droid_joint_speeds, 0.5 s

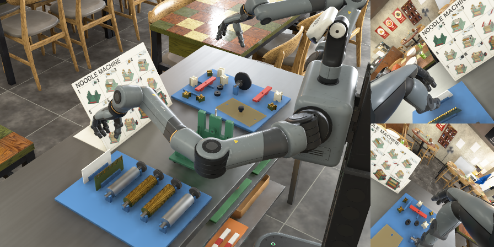R joints 45 130 -28 136 97 -61 62, 469 -357 302, 0 0 -100, 94 -34 0, 96, tips 17 -13 122, 29 106 123, 6 107 125, -18 107 121. L joints 70 61 -59 86 71 -63 30, 724 236 178, -1 0 -100, -98 20 1, 27, tips 17 -25 124, 25 -68 125, 6 -68 125, -14 -68 121. Torso joints 598. Base. Camera 24 1374 1172, 28 -76 -59, -94 -35 0

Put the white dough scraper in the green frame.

[0.00, 0.01, -0.01, 0.00, 0.00, 0.01, -0.01, 0.00, 0.000, 0.000, 0.000, 0.000, 0.000, 0.000, 0.000, 0.000, 0.000, 0.000, 0.000, 0.000, -0.05, -0.31, -0.02, -0.71, 0.15, 0.26, -0.62, 0.77, -0.001, -0.010, 0.001, 0.000, 0.002, -0.002, 0.000, 0.003, -0.001, 0.001, 0.003, 0.000, 0.000, 0.000, 0.000, 0.000]
